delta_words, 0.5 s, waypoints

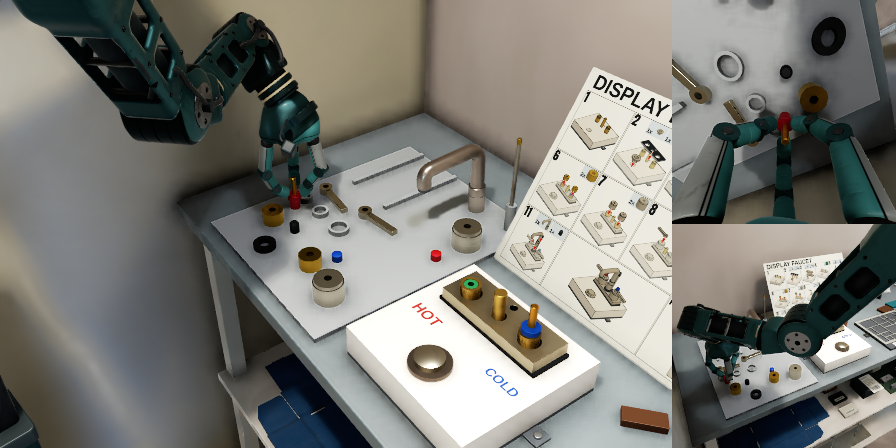R -93 650 991, 0 100 0, -89 0 45, 19, tips 0 -18 153, 16 9 153, -15 9 152. Base. Camera 693, -2 59 80, 100 4 0

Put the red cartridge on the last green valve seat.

R down 2 near 1 tipaway 0 close 10t500505500i496497500m504498500 B500500500
